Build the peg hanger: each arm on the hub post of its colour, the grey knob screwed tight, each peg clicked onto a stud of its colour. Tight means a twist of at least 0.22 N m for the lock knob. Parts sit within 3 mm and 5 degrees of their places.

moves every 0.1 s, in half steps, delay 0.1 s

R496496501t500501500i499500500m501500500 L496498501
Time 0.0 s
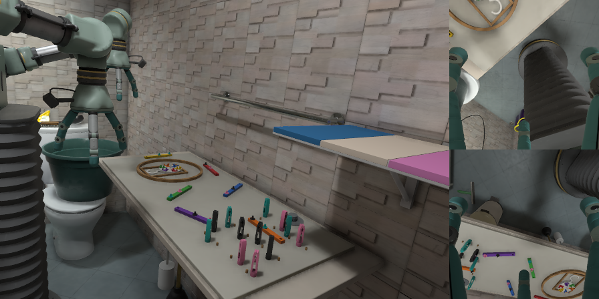C514 R429552418500600500458500591142t500418647i571541647m429541647e385484364 L407530520500600500542500409142t500582647i571459647m429459647e364487574

R496494501t500509500i492496500m508496500
R496488501t500512500i490494500m510494500
R496486501t500511500i491494500m509494500
Rt500508499i491495499m509495499
R496492501t500506500i491495500m509495500
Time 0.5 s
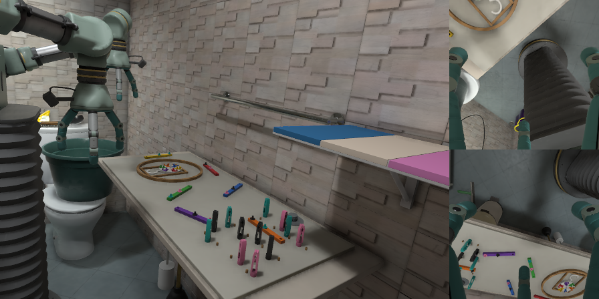C514 R429551418500600500458500591123t500431647i560535647m440535647e384483364 L407530520500600500542500409142t500582647i571459647m429459647e364487574

Rt500505500i491495500m509495500
Rt500506500i490494500m510494500
Rt500507500i490494500m510494500
Rt500508500i490494500m510494500
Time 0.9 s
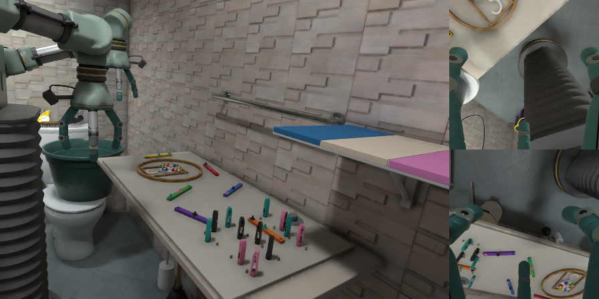C514 R429551418500600500458500591100t500438647i549528647m451528647e384483364 L407530520500600500542500409142t500582647i571459647m429459647e364487574

Rt500508500i490494500m510494500
R496496501t500508500i490494500m510494500
R494494501t500508500i495497500m505497500
Rt500508500i496497500m504497500
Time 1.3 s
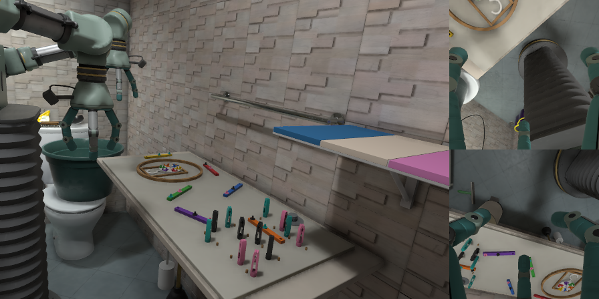C514 R429551418500600500458500591079t500447647i539522647m461522647e384483364 L407530520500600500542500409142t500582647i571459647m429459647e364487574

Rt500511500i496498500m504498500
Rt500503500i495497499m505497499
Rt500516497i478487493m522487493
Rt500505500i499500500m501500500
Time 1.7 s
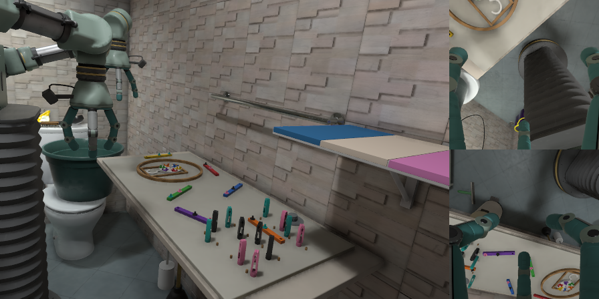C514 R429551419500600500458500591062t500457647i532519646m468519646e384483364 L407530520500600500542500409142t500582647i571459647m429459647e364487574

Rt500514497i487493496m513493496
R496496499t500497501i510506503m490506503
R495498497
R496500491502498500500
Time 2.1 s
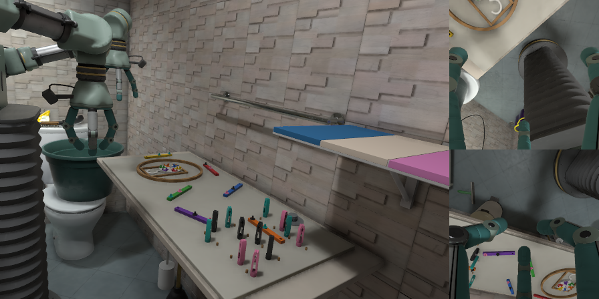C514 R429550418500600500458500591046t500466645i525515645m475515645e384483364 L407530520500600500542500409142t500582647i571459647m429459647e364487574

R496504484504498499500
R495508481506496501500
R496512476506496501500
R494516473509494502500e487532478
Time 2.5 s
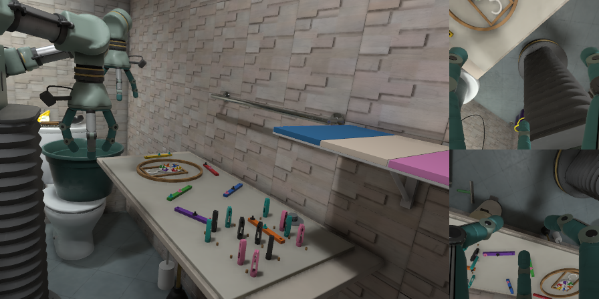C514 R429552416500600502456498590059t500462646i532519647m468519647e382487361 L407530520500600500542500409142t500582647i571459647m429459647e364487574

R494522473511492502500e484538475
R492528473511488502500
R493534477513486501500
R492540481515482503500
